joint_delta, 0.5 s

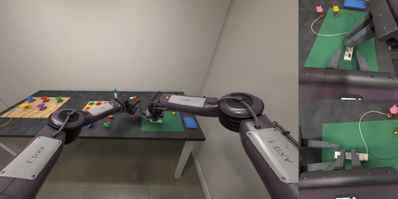R joints 98 8 -115 68 -54 -13 149, 684 -19 50, 55 2 -84, 4 -100 0, 14. L joints 85 14 -122 39 -9 56 71, 687 19 34, 3 -80 -60, -100 -4 0, 36. Torso joints 651. Camera 146 2 579, 82 2 -57, 2 -100 0

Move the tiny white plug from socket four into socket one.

R492497498493505497498500 L478482500466506509494500
